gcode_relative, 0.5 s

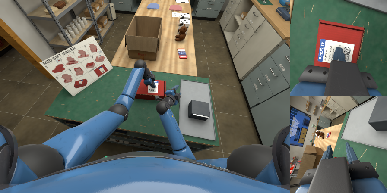R 535 -222 149, 76 -56 -34, -59 -37 -72, 45. L 618 -66 87, 1 -42 -91, -99 10 -5, 0. Base. Head 0 58. Camera 97 0 770, 53 0 -85, 0 -100 0

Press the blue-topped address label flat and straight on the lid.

T1 G91 G1 X0.1 Y-0.7 Z-0.3 A0.0 B0.0 C0.2 S44.8
T2 G91 G1 X-6.6 Y0.7 Z9.3
